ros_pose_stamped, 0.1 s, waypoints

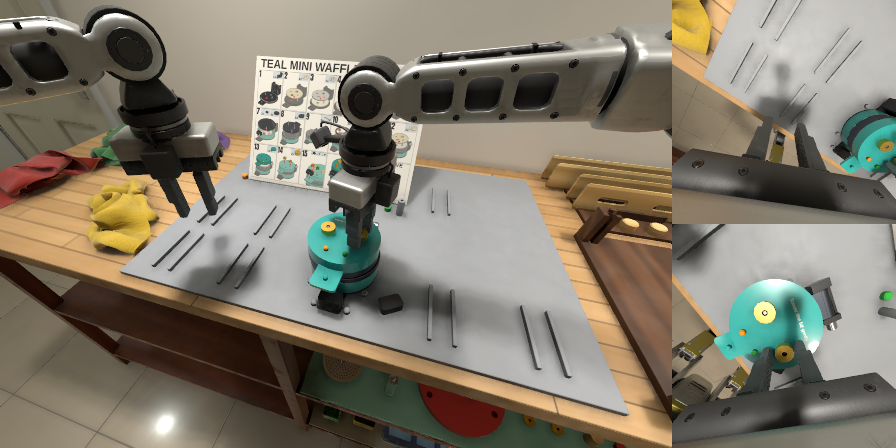R 432 -31 110, 0 0 -100, 86 -50 0, 32. L 440 221 151, 0 0 -100, 14 -99 0, 32. Base. Head 1 42. Camera 124 2 405, 74 1 -67, 2 -100 0
right_pose: {position: {x: 0.4316, y: -0.0313, z: 0.1099}, orientation: {x: 0.867, y: 0.499, z: 0.000, w: 0.001}}
right_gripper: {position: 0.0321}
left_pose: {position: {x: 0.4405, y: 0.2207, z: 0.1507}, orientation: {x: -0.997, y: -0.071, z: 0.000, w: 0.001}}
left_gripper: {position: 0.0317}
base: {forward: 0.0000, left: 0.0000, turn_left: 0.000}
head: {pan: 0.018, tilt: 0.733}

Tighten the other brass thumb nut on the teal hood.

right_pose: {position: {x: 0.4316, y: -0.0325, z: 0.1102}, orientation: {x: 0.867, y: 0.499, z: 0.005, w: -0.003}}
left_pose: {position: {x: 0.4405, y: 0.2201, z: 0.1512}, orientation: {x: -0.998, y: -0.069, z: 0.000, w: 0.002}}
head: {pan: 0.011, tilt: 0.726}
